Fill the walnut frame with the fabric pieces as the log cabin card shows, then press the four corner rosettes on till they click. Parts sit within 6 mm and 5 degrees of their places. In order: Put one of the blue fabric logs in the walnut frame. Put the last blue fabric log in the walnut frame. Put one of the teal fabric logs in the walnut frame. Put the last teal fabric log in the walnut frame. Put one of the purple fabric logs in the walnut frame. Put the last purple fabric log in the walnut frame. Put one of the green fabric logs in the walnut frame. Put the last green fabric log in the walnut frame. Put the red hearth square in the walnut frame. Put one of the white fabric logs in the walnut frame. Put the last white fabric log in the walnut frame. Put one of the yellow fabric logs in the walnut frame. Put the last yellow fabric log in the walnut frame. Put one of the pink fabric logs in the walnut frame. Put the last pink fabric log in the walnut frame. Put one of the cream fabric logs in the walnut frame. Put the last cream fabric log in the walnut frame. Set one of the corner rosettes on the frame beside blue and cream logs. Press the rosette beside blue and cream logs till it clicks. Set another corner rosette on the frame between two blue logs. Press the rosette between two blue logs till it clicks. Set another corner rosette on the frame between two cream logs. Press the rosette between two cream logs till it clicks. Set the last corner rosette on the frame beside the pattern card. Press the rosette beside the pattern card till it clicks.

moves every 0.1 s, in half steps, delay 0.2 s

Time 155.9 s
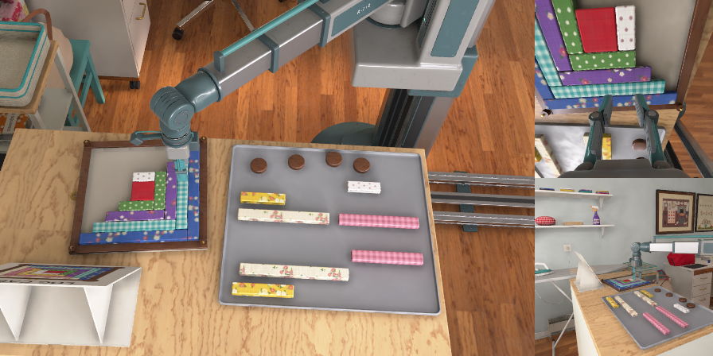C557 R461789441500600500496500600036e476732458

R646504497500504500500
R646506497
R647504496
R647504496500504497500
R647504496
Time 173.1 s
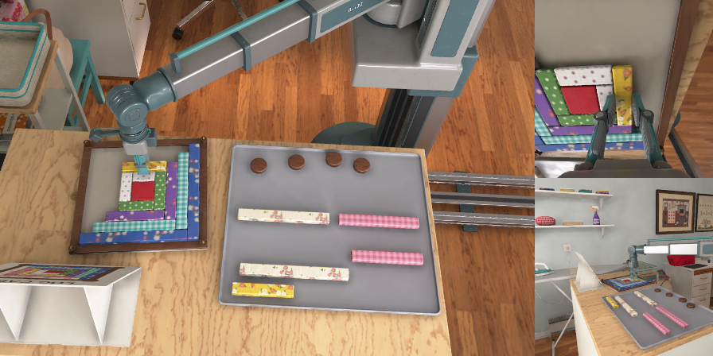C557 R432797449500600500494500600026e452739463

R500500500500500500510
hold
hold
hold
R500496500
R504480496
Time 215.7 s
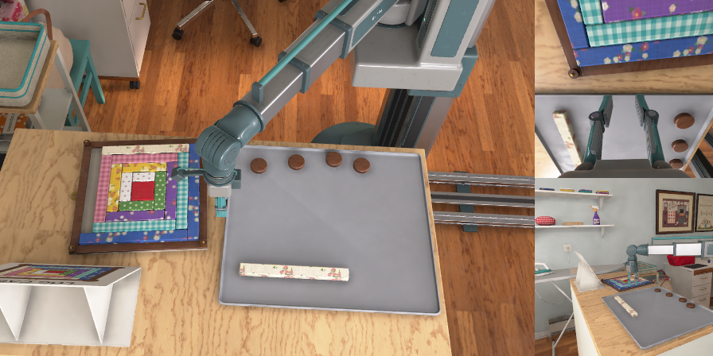C557 R485791416499600500500500600036e498734437

R610504405
R610506405
R610506405500502500500
R607504406500504500500
R599504414
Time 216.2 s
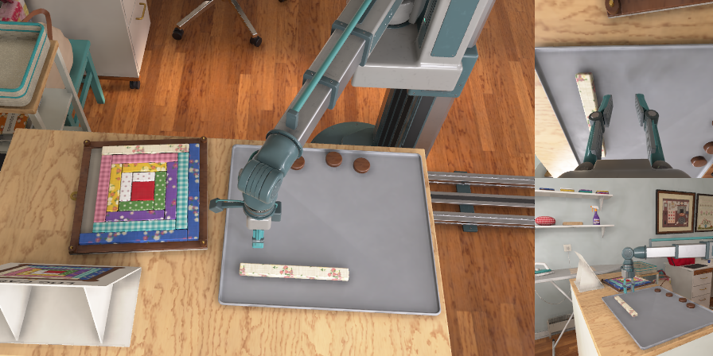C557 R507792396500600500502500600036e516735420

R586504426
R561502447499502499500
R538502467
R518500484
hold
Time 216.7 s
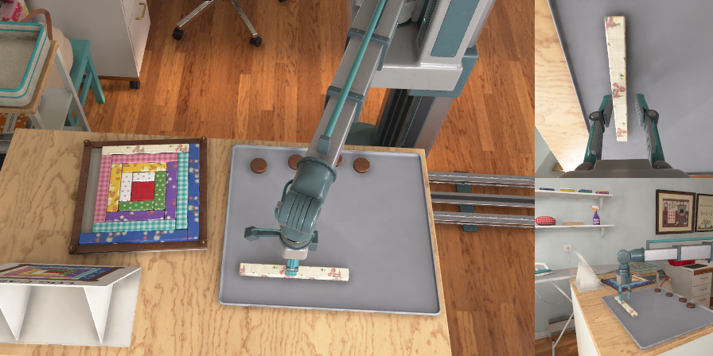C557 R524793381499600500504500600036e533736405

hold
hold
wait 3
R500516500
R500532500
R500536500
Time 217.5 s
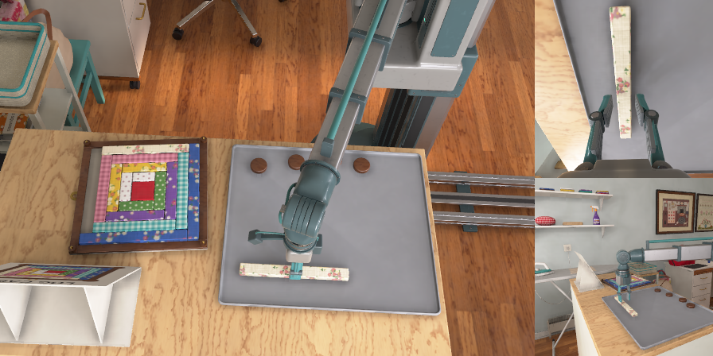C557 R525793380500600500504500600036e534736403

R500530500
hold
R500508500
hold
R500500500500500500484
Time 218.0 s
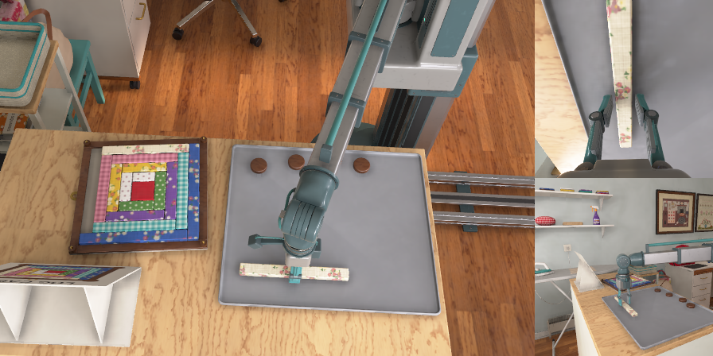C557 R525798380500600500504500600036e534740403

R500500500
hold
hold
hold
hold
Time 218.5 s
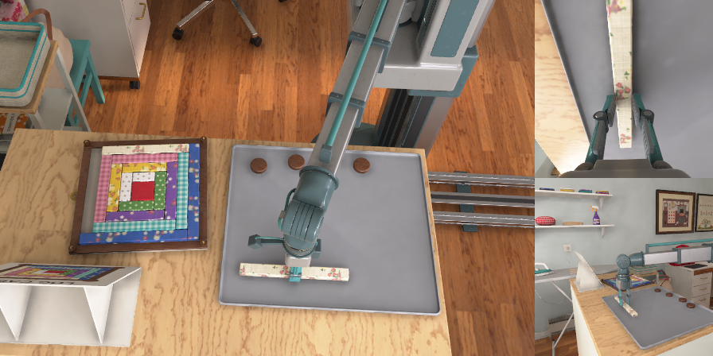C557 R525798380500600500504500600027e534741403

R500496500500500500490
R500480500500500500490
R496458502500502500490
R469440513500510500500
R439434526500520500500
R404448540500532500500
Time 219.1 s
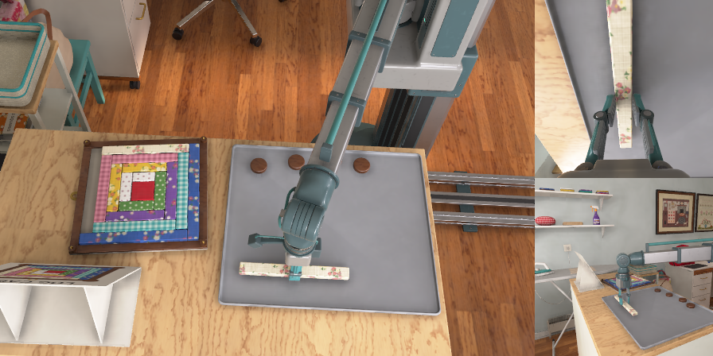C557 R525796380500600500504500600026e534738403

R382470552501540499500
R370490557500544500500
R366498559500544500500
R364502558501544501500
R364504558501546501500
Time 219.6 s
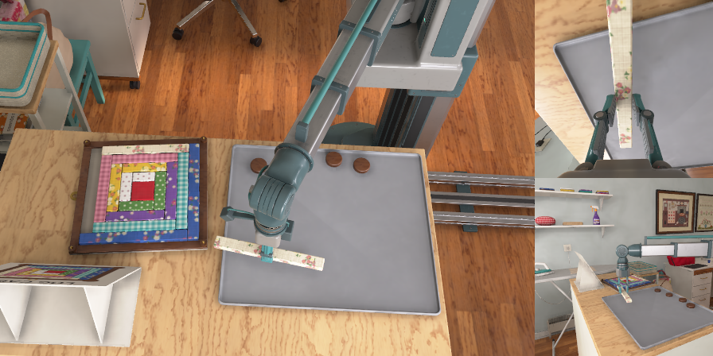C557 R508787387500600500525500597026e518731410

R364506558501546501500
R366506559500546500500
R364504560500546500500
R364504560500546500500
R363506559501546501500
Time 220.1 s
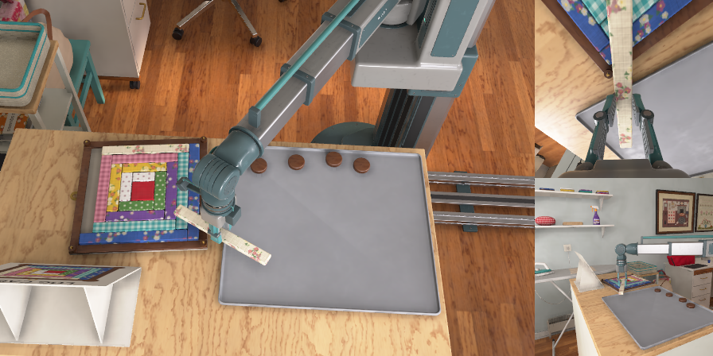C557 R481788399500600500553500584026e494731419

R364506558501544501500
R364506558500544503500
R366504559499544501500
R364504560499546501500
R366504559500546500500
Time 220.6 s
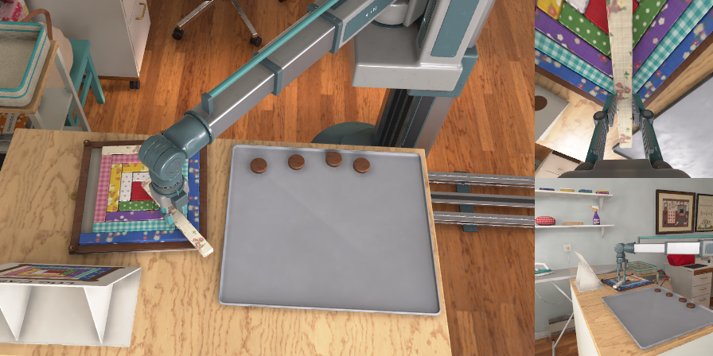C557 R453789411500600500577500564026e470732429

R364506558501546501500
R364506558501546501500
R364506560501546501500
R366506559500544500500
R378504554500540500500
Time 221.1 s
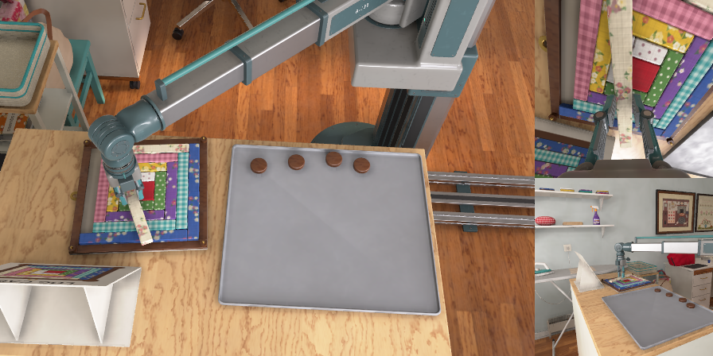C557 R426790422500600500593500536026e445733439

R393504546500536500500
R424502533500526500500
R451502521500516500500
hold
R492500503
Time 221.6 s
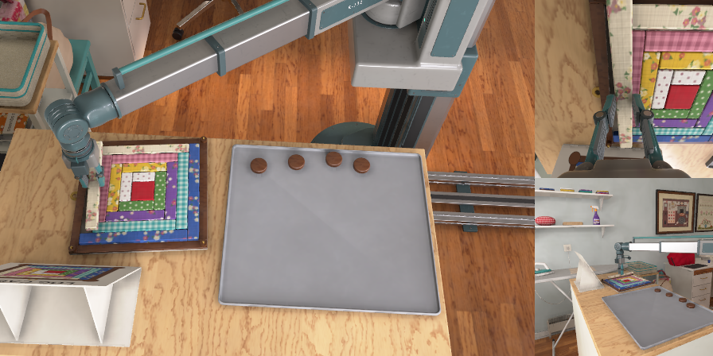C557 R403791433501600500600499510026e423734447

R499500501500502503500
hold
R500500500
R500500500500500500500
hold
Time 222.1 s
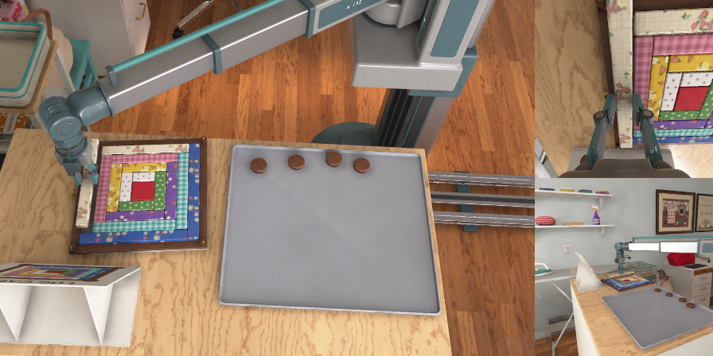C557 R400791434500600500600500506026e421734448

hold
R501512499
R503524497
R505530494
R505528494
R505522494
R504516496
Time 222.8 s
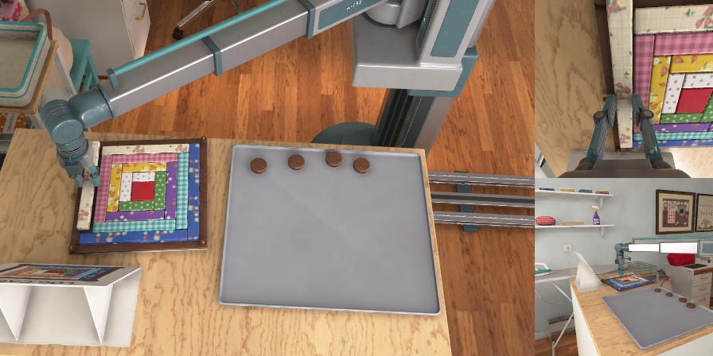C557 R400793434500600500600500506026e421737448

hold
hold
hold
R500500500500500500510
hold
hold
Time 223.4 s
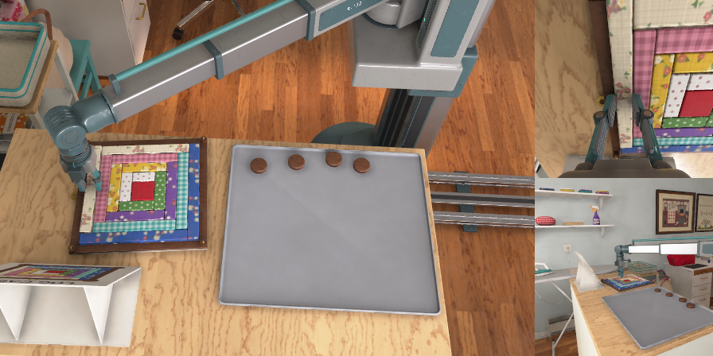C557 R401797433500600500600500506026e422739447

hold
R503498500
R507482501
R519464503500498500500
R550454510500494500500
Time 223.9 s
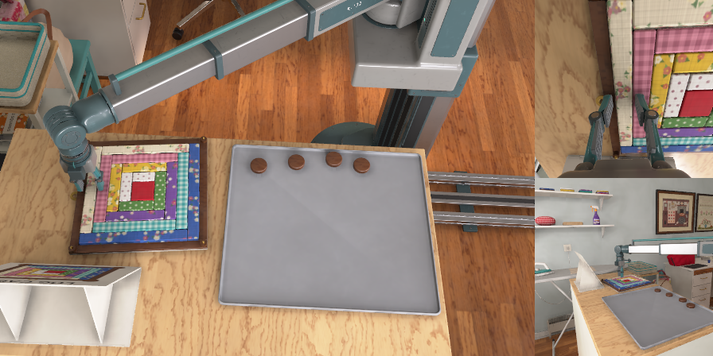C557 R401797433500600500600500506036e422739447

R587456517500492500503
R620472522500488500500
R637488524500488500504
R643500527500486500500
R646504527500486500500
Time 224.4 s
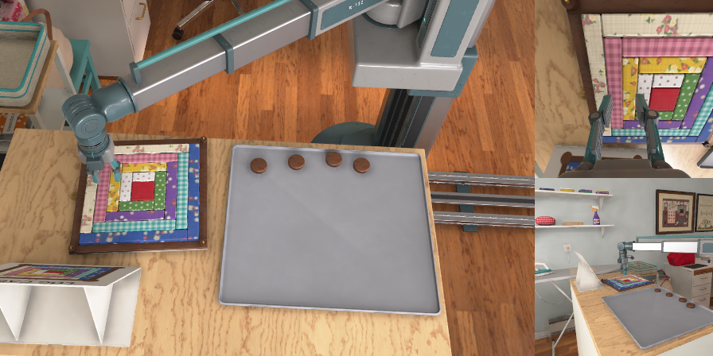C557 R412790435500600500600500510037e433733449

R647506528501486499500
R647506528501486499503
R646506527501486499500
R646506527500486500500
R646506527499486499500
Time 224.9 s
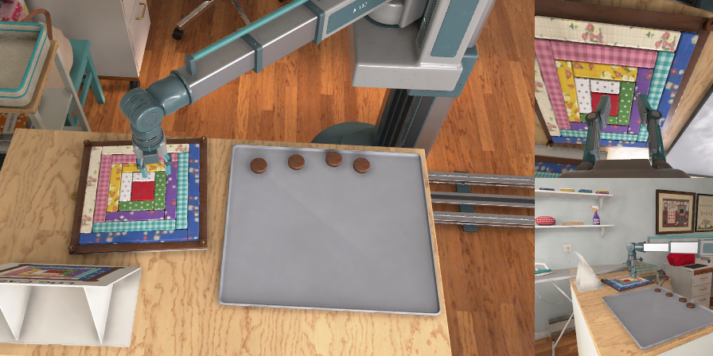C557 R441790440499600500598501519043e461733456

R647506528499486499503
R647506528500486497500
R647506528501486499500
R646506527501486499500
R646506527500486500500
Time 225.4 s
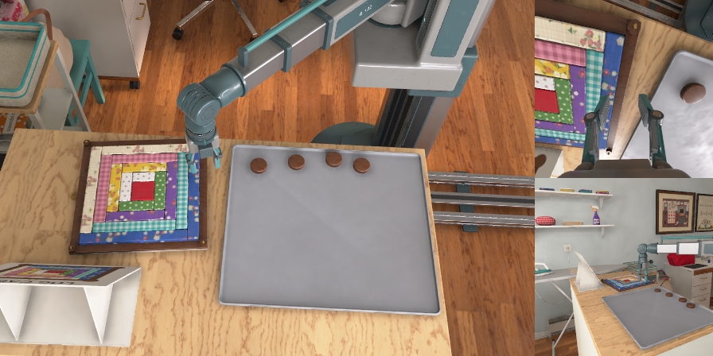C557 R471791446500600500596501529046e489734463

R646506527500486500500
R647506528500484500504
R646506527501484499500
R643506527500486497505
R631506525500488497500
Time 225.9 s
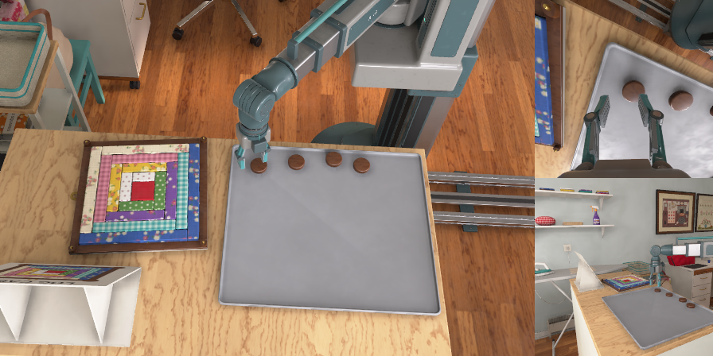C557 R503793452499600500592501540049e517735470

R614504523499490499500
R583504516500492500500
R553502510
R526502504
hold
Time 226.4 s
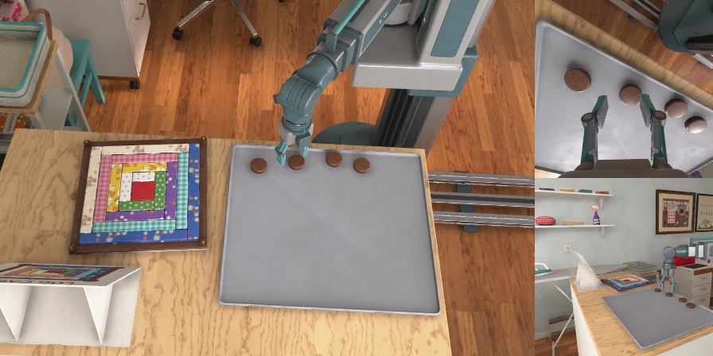C557 R527794456499600500589501546051e539736477

hold
hold
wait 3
R500518500
R501536501
R501542501
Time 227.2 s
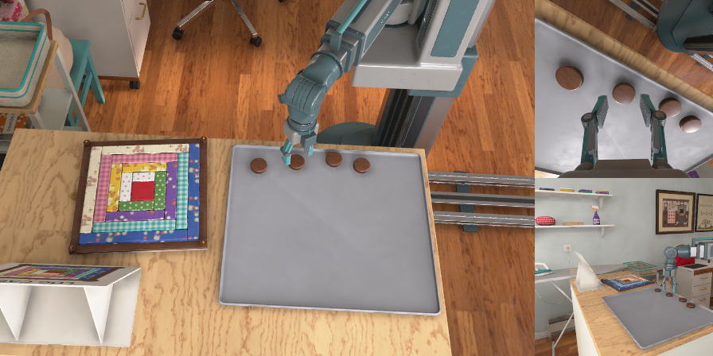C557 R529794456500600500588500547051e542736478

R500534500
hold
R500508500
hold
R500500500500500500484
